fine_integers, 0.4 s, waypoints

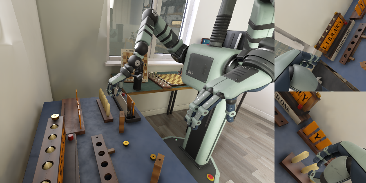R 535 -127 138, 5 -1 -100, 100 0 5, 16, tips 13 25 104, 20 54 105, 6 53 105, -8 33 55. L 475 356 309, 1 0 -100, -97 26 -1, 81, tips 13 10 103, 18 -89 104, 3 -89 105, -11 -90 102. Base. Camera 729 503 463, -42 -81 -41, -90 42 10
53469,-12658,13784,21973,21885,468,1635,1255,2462,10440,1957,5370,10542,557,5345,10480,-844,3346,5524,47474,35625,30890,-19142,24846,-82,8060,1262,1029,10332,1774,-8899,10427,337,-8948,10526,-1055,-9013,10209,0,0,0

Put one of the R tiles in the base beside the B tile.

68635,-6963,13932,22177,22135,32,1665,1264,2473,10441,1953,5364,10543,560,5352,10477,-845,3342,5530,47419,35660,30913,-19140,24848,-77,8060,1262,1028,10332,1774,-8899,10427,337,-8948,10526,-1055,-9013,10209,12,-20,3
